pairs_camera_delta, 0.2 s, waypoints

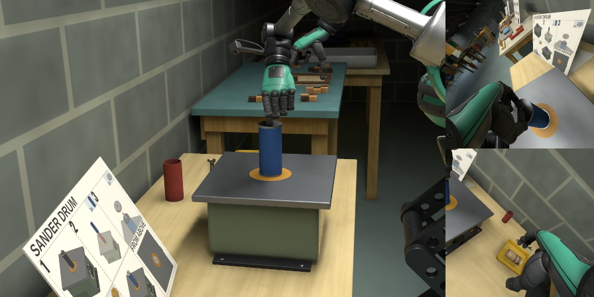R 237 -206 1614, 4 95 30, -100 2 8, 76, tips 15 1 125, 24 92 126, 6 92 125, -10 40 66, -22 39 59. L 112 -56 1322, 4 96 29, 11 -29 95, 1, tips 19 -34 106, 18 -57 109, 7 -44 68, -10 -40 61, -21 -40 55. Base. Camera 633, -4 -95 -30

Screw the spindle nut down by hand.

R: position x=-1 y=+0 z=+0 rotation rx=-0.2 ry=+0.3 rz=+0.1 grip=+1 thumb thumb_x=+0 thumb_y=-1 thumb_z=+0 index index_x=+0 index_y=+0 index_z=+0 middle middle_x=+0 middle_y=+0 middle_z=+0 ring ring_x=+0 ring_y=+0 ring_z=-1 little little_x=+1 little_y=+0 little_z=-1 | L: position x=-1 y=+2 z=-1 rotation rx=+1.1 ry=+27.2 rz=+8.5 grip=-1 thumb thumb_x=+2 thumb_y=-24 thumb_z=-16 index index_x=+6 index_y=+23 index_z=-18 middle middle_x=+0 middle_y=+0 middle_z=-3 ring ring_x=+0 ring_y=+0 ring_z=-2 little little_x=+0 little_y=+1 little_z=-1 | base forward=+0 left=+0 turn_left=+0.0
